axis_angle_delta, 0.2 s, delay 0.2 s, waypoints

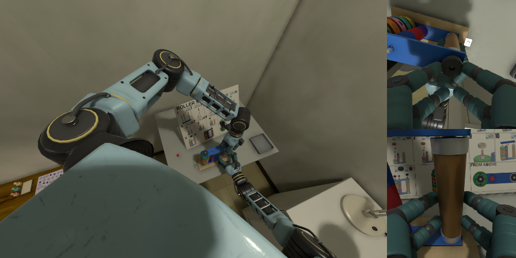R 435 84 71, 50 85 -14, 86 -50 0, 25, tips 19 -22 130, 19 20 130, -19 19 130, -19 -20 130. L 432 72 181, -2 -8 -100, 96 -28 0, 22, tips 19 20 131, 19 -19 131, -19 -10 128, -19 10 129. Base. Head 39 58. Camera 107 44 787, 41 34 -85, 63 -77 0

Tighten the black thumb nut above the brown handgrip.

right position: 0.0 0.1 0.0; rotation: -0.63 0.63 0.46 0.2; gripper: 1.1; thumb: 0.0 1.6 -0.5; index: 0.2 -2.8 -1.4; middle: 0.2 -2.5 -1.1; ring: 0.2 2.8 -1.4
left position: -0.8 0.5 0.0; rotation: 0.00 0.00 -1.00 30.4; gripper: 2.4; thumb: 0.0 0.2 0.0; index: 0.0 -0.2 0.0; middle: 0.0 -0.3 0.0; ring: 0.0 0.2 0.0
base: 0.0 0.0 0.0
head: -0.1 0.0
